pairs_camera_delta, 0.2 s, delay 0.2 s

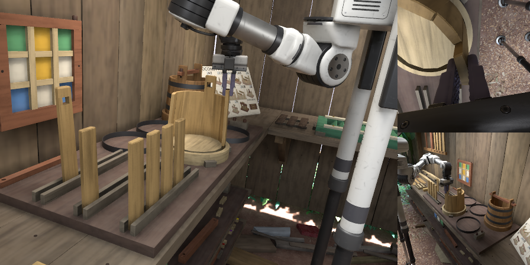R 97 -135 1086, -5 96 28, 99 9 -14, 12. Base. Camera 430, 10 -95 -29

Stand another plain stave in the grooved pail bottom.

position x=+0 y=+9 z=+4 grip=-12 | base forward=+0 left=+0 turn_left=+0.0
